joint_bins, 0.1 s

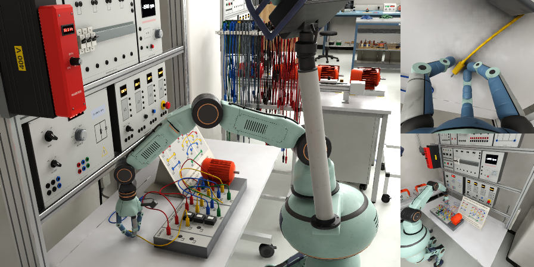R joints -24 54 68 -5 49 -55, 548 256 21, 0 0 -100, 14 99 0, 19, tips 0 -34 146, 7 4 147, -8 5 146. Torso joints 219. Base. Camera -141 1335 881, 33 -87 -36, -94 -34 -3

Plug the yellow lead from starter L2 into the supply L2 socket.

128 130 126 128 128 128 33 128 128 128 128 128 128 128 128 128 128 128 128 128
